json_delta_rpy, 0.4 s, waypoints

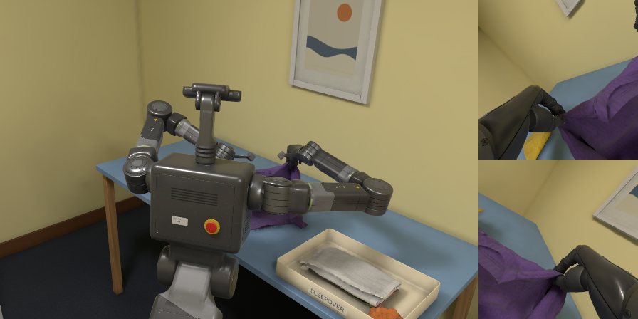R 544 -195 968, 41 20 -89, 80 38 46, 0, tips 14 43 124, 22 51 126, 8 52 128, -12 47 122, -28 49 109. L 449 41 966, 44 11 -89, -87 -21 -45, 0, tips 17 -42 125, 23 -52 126, 8 -50 126, -13 -47 122, -28 -49 109. Base. Camera -1161 -408 1721, 89 22 -40, 26 -97 3

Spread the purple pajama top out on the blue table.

{"right": {"position": {"x": 30.9, "y": 13.5, "z": -27.0}, "rotation": {"roll": -1.8, "pitch": 3.6, "yaw": 0.3}, "thumb": {"thumb_x": 5.2, "thumb_y": 30.8, "thumb_z": -15.7}, "index": {"index_x": -3.4, "index_y": -18.7, "index_z": -8.6}, "middle": {"middle_x": -3.5, "middle_y": -13.0, "middle_z": -7.4}, "ring": {"ring_x": 0.0, "ring_y": 0.5, "ring_z": 0.0}, "little": {"little_x": -0.4, "little_y": -0.5, "little_z": 0.0}}, "left": {"position": {"x": 30.6, "y": 12.5, "z": -25.9}, "rotation": {"roll": -1.0, "pitch": 4.1, "yaw": 0.0}, "thumb": {"thumb_x": 1.8, "thumb_y": -34.3, "thumb_z": -17.3}, "index": {"index_x": -3.9, "index_y": 18.4, "index_z": -8.3}, "middle": {"middle_x": -3.7, "middle_y": 12.0, "middle_z": -6.4}, "ring": {"ring_x": 0.0, "ring_y": 0.1, "ring_z": 0.0}, "little": {"little_x": -0.4, "little_y": -0.5, "little_z": 0.0}}, "base": {"forward": 0.2, "left": 0.0, "turn_left": 0.0}}
